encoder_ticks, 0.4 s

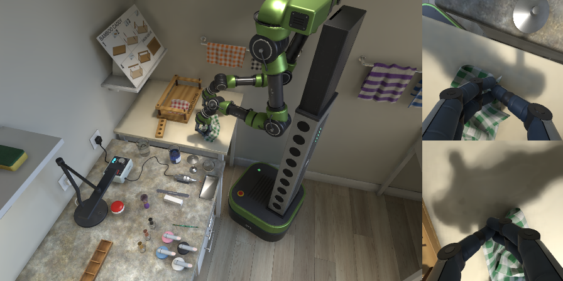R joints -40 8 81 -16 -52 -155, 475 80 54, -1 0 -100, -94 -35 1, 0, tips 0 -5 146, 12 0 147, -12 6 147. L joints 1 -22 110 -25 -57 -138, 375 268 55, -1 -1 -100, 81 58 -1, 0, tips 0 7 144, 12 -4 146, -12 -3 146. Torso joints 745. Base. Camera -340 1166 1219, 41 -55 -73, -80 -60 0
1594,2138,2973,1871,1451,286,0,0,-5,146,12,0,147,-12,6,147,2065,1801,3304,1762,1401,476,0,0,7,144,12,-4,146,-12,-3,146,745,0,0,2048

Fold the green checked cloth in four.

1588,2142,3038,1863,1391,287,0,0,9,139,12,-10,142,-12,-6,142,2080,1809,3368,1785,1356,417,0,0,-3,140,12,4,142,-12,6,142,746,0,0,2048
